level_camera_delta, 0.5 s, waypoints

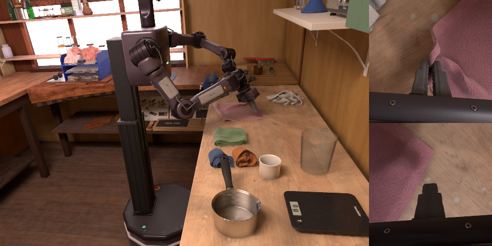R 338 572 1357, 46 89 -6, 61 -36 -70, 0. L 330 572 1586, 47 88 -4, -63 30 -71, 6. Base. Camera 1514, -3 42 91, 100 7 0

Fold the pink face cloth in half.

R502502502501499503515 L499501499500500500501 B500500500
